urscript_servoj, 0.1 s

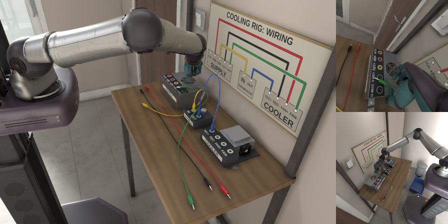R joints 28 73 64 83 -43 37 -40, 598 185 127, -4 -1 -100, 34 94 -2, 12, tips 17 28 106, 17 67 108, 6 43 74, -10 40 66, -21 39 59. Torso joints 817. Base. Camera 269 -743 660, 20 79 -58, 97 -25 0
servoj([0.4912, 1.2789, 1.1090, 1.4408, -0.7442, 0.6520, -0.6968])
rq_move(222)
set_thumb([0.017, 0.028, 0.106])
set_index([0.017, 0.067, 0.108])
set_middle([0.006, 0.043, 0.074])
set_ring([-0.010, 0.040, 0.066])
set_little([-0.021, 0.039, 0.059])
set_torso([0.817])
set_base([0.000, 0.000, 0.0000])

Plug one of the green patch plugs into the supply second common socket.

servoj([0.4635, 1.4072, 1.1721, 1.2428, -0.6249, 0.8909, -0.7896])
rq_move(223)
set_thumb([0.017, 0.027, 0.106])
set_index([0.017, 0.066, 0.107])
set_middle([0.006, 0.044, 0.074])
set_ring([-0.010, 0.040, 0.065])
set_little([-0.021, 0.038, 0.059])
